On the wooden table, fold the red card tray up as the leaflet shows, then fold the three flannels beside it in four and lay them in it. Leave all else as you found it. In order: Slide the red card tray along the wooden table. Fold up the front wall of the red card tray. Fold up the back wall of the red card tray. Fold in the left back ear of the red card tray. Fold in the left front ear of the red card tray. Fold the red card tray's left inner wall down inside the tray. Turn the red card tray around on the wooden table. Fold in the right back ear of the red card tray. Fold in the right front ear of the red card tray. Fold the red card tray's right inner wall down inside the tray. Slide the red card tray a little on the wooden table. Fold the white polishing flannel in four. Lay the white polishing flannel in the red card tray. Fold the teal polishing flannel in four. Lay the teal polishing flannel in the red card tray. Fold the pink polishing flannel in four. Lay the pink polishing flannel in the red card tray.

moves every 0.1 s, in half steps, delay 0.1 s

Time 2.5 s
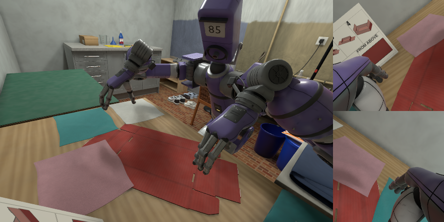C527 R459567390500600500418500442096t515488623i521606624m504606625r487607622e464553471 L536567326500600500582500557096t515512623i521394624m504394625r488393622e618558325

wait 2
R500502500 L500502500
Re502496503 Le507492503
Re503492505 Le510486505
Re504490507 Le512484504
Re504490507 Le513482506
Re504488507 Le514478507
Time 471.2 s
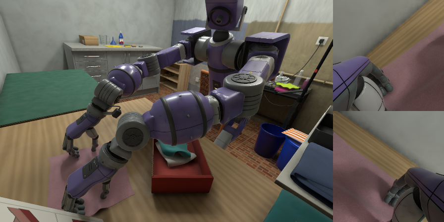C527 R437597352500600499416500445036t514518625i521569625m504570625r488568622e482537437 L460597311499600500589501546035t515480624i521430626m504431625r487432622e551532345

Rt501506500i500496500m500496500r500495500 Lt500495500i500506500m500504500r500505500
Rt501507500i500496500m500496500r500495500 Lt500494500i500507500m500504501r500505500
Rt501507499i500496500m500496500r500495500 Lt500494500i500507500m500504501r500505500
Rt500508499i500495500m500496500r500495500 Lt500494500i500508499m500505500r500505500
Ri500495500m500496500r500495500 Lt500494500i500508499m500506500r500505500
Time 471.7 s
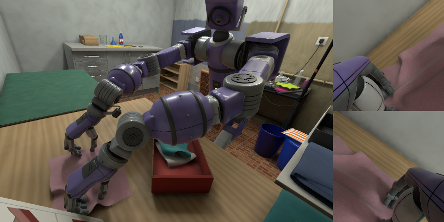C527 R437596352500600499416500445025t515523625i521563625m504564625r488560622e482537437 L460597311499600500589501546022t515474625i521437626m504437626r487440622e551532345

Rt500505500i500495500m500496500r500495500 Lt500494500i500508500m500506500r500505500
Rt500505500i500495500m500496500r500495500 Lt500493500i500506500m500505500r500506500
Rt500505500i500495500m500496500r500495500 Lt500493500i500507500m500505500r500506500
Rt500506500i500494500m500496500r500495500 Lt500493500i500508499m500505500r500506500
Rt500506500i500494500m500495500r500495500 Lt500492499i500508498m500505500r500506500
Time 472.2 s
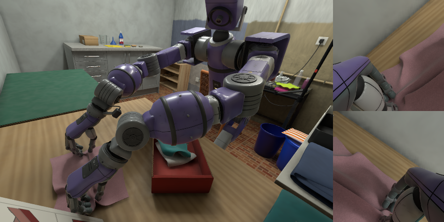C527 R437596352500600499416499445014t515529624i521557626m504559625r488553622e482537437 L460597311499600500589501546008t515468625i521445627m504445626r487448622e551532345

Rt500506500i500493499m500495500r500495500 Lt500496499m500506500
Rt500506500i500492499m500495500 Li500504499m500506500
Rt500507500i500493498m500495500 Lt501490497i499506498m500502498
Rt501502500m500495500 Lt502482495i499509497m500502498
Rt501501499m500495500 Lt502476493i498513495m500503497
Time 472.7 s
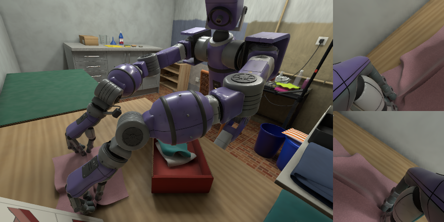C527 R437596352500600499416499445001t514534625i521549625m504552626r488547622e482537437 L460597311499600500589501546004t514468625i522449626m504451625r487453622e551532345

Rt501508498i499496499m500499499 Lt503476492
Rt501515496i499493497m500498498
Rt502522494i499490496m500497498 Li499512495
Rt503523493i498488495m500496498
hold
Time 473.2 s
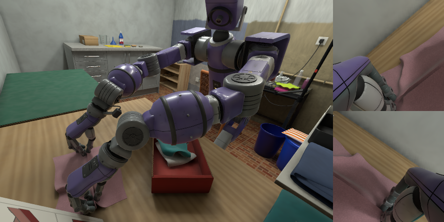C527 R437596352500600499416499445000t514536625i522550625m504550625r488547622e482537437 L460597311499600500589501546000t514464625i522450626m504451625r487453622e551532345

hold
Rt503521492
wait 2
R498494504m501496498 L503496501
R498482504 L503482501
R498472504i501487495 L503472501
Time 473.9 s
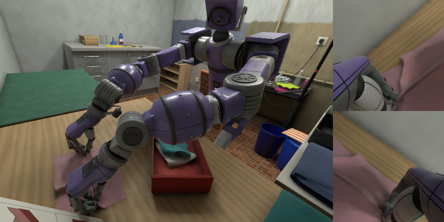C527 R437595352500600499416500445000t513536625i518550625m504550625r488547622e481536438 L460596312500600500589500546000t514462624i522452625m504450625r487453622e552531344

R502464503 L504466502500502500500m501505498
R505456508e479474519 L508458509t502484494
R509448513501500497500 L511450517502500499500
R509448521 L512446518
R510448520502498496500 L512446518503498498500
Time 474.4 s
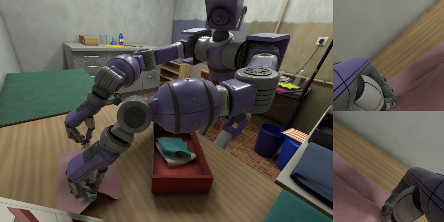C527 R438585354500600499416500445000t513537625i518550625m505549625r488547622e476531442 L462586313500600500589500546000t514459624i522453625m504449626r487453622e556526341

R509444518 L510444520
R511444517501498497500 L512444518502500496500
R510446520499498496500 L513446520502500496500e512466492
R509450518 L512450518503498498500e510468493
R507470510501500497500 L507470510
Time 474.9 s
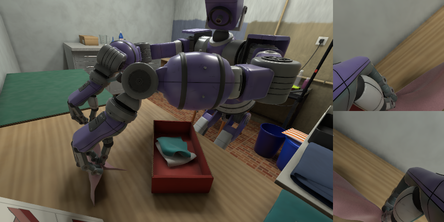C527 R441570360503600500417502444000t513537625i518550625m505549625r488547622e471526449 L465570319502600502588498547000t514459624i522453625m504448626r487453622e561518337

hold
R499502498502500499500 L500502500
hold
hold
hold
